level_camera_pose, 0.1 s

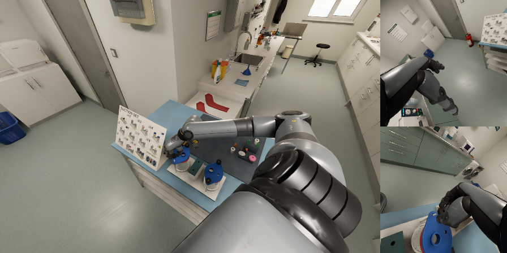R -85 619 402, 0 100 1, -98 0 -20, 19, tips 16 27 124, 25 62 125, 6 63 125, -13 42 57. L -577 225 -126, 0 100 0, 62 0 -79, 96, tips 17 13 122, 29 -106 123, 6 -107 125, -18 -107 121. Base. Head -38 45. Camera 826, 0 71 71, 100 0 0
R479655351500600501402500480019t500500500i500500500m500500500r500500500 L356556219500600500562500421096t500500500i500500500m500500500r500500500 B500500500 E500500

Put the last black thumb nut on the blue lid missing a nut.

R478655350500600500402500478004t502512497i500494498m500494497r500501499
